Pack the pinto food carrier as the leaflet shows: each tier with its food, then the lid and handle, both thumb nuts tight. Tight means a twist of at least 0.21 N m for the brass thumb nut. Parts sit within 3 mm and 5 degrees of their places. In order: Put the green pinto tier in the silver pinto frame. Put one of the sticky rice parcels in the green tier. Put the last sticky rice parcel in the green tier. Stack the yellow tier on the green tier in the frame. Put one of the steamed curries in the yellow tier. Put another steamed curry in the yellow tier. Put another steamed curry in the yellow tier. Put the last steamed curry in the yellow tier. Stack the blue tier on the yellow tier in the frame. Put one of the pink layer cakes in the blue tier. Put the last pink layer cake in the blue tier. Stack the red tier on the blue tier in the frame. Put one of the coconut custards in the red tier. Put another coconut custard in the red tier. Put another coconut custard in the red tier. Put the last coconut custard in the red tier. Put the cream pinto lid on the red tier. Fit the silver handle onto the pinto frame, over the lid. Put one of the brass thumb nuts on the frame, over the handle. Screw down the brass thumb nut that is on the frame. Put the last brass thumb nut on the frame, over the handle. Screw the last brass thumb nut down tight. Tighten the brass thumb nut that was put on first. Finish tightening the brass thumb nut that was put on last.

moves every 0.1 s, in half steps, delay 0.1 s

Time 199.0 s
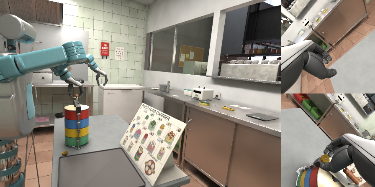C510 R396559513500600500579500561028t514525624i524568625m506569625e422493443 L419544590500600500411500455028t515475625i521432626m504431625e326504597

R500500500501396502500t501504500i500496500m500495500e520520416
R500502500501406502500e508504440
R500500500501418502500t501504500m500495500
R501500502502452501500t501500500i499500500m501500500
R501500502502490501500t500506499i499498500m500497499
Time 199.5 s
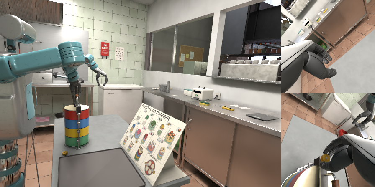C510 R396559513500600500497501600022t516528624i524565625m506565626e427496424 L419544590500600500411500455028t515475625i521432626m504431625e326504597

R500500500500536500500t500512497i499496499m500495498e503510510
R500500500498572501500t499508498i500497499m500497498
R501500502500592500500t500508498i500497499m500495498
R501500502500602500500t501509498i500496499
R502500501502608499500t501511497i499496499m499494498
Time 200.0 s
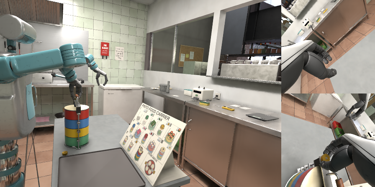C510 R396559513500600499537501593021t515529624i524564625m507565625e426496430 L419544590500600500411500455028t515475625i521432626m504431625e326504597

R502500499500610500500t501513496i499495498m499493497e464482601
R502500499500612500500t501514496
R502500499499610498500t501515496i499494499m500492498e452492596
R502498499499610498500i499494499m500492498
R502498499499610498500t501514496
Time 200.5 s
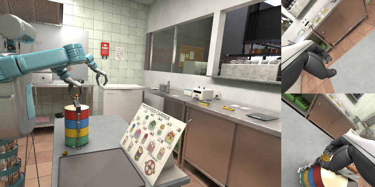C510 R396559513500600500600500509020t515529624i524563625m506564625e415494458 L419544590500600500411500455028t515475625i521432626m504431625e326503597

R500500500499582498500t501507498i500498499m500497498
R500500500500538500500t500501500i500501500m500500499
R500500500500482500500t500499500i500502500m500501500
R500500500500430500500t500498500i500502500m500502500e517470462
R499500498500400500500t500498500i500502500m500502500e526456437
